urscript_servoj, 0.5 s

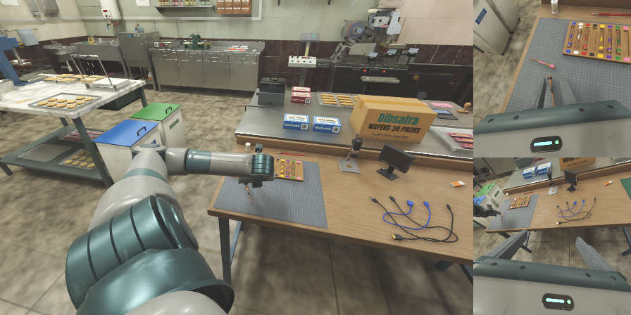R joints 59 39 -44 113 -103 70 24, 652 -76 276, 37 69 -62, 67 -66 -34, 128. L joints 15 70 -28 121 -149 98 101, 493 598 68, 26 56 -79, 91 -42 0, 32. Torso joints 720. Camera 101 76 659, 43 69 -58, 85 -53 0
servoj([1.0211, 0.6809, -0.7612, 1.9686, -1.7988, 1.2145, 0.4144]) # right
rq_move(0) # right
servoj([0.2647, 1.2293, -0.4905, 2.1069, -2.6085, 1.7050, 1.7602]) # left
rq_move(192) # left
set_torso([0.720])

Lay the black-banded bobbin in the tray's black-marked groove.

servoj([0.2355, 1.2171, -0.4995, 2.1185, -2.6297, 1.7150, 1.8053]) # left
